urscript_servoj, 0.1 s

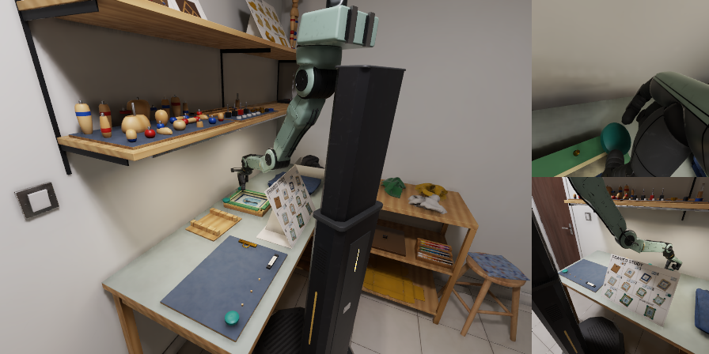R joints 12 28 50 -11 -41 18, 739 -144 55, 1 0 -100, 91 -41 0, 26, tips 22 24 129, 23 86 131, 8 54 76, -13 51 68. Torso joints 820. Base. Camera -497 704 741, 70 -60 -38, -64 -77 3
servoj([0.2057, 0.4885, 0.8657, -0.1884, -0.7226, 0.3186])
rq_move(197)
set_thumb([0.022, 0.024, 0.129])
set_index([0.023, 0.086, 0.131])
set_middle([0.008, 0.054, 0.076])
set_ring([-0.013, 0.051, 0.068])
set_torso([0.820])
set_base([0.000, 0.000, 0.0000])

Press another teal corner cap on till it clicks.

servoj([0.2045, 0.4771, 0.9140, -0.1952, -0.7422, 0.3172])
rq_move(177)
set_thumb([0.019, 0.017, 0.137])
set_index([0.021, 0.094, 0.138])
set_middle([0.008, 0.053, 0.083])
set_ring([-0.013, 0.050, 0.074])
set_base([0.000, 0.000, -0.0002])
